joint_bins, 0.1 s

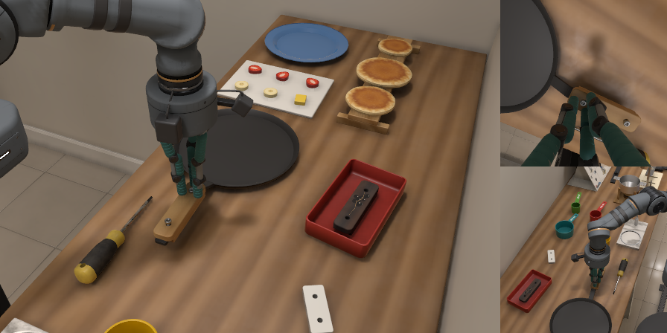R joints 72 -123 57 52 -24 83 137, 418 236 64, 0 1 -100, 94 -34 0, 16. Torso joints 779. Camera 758 -301 647, -30 70 -65, 91 40 1

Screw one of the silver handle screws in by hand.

125 130 125 135 130 123 90 32 128
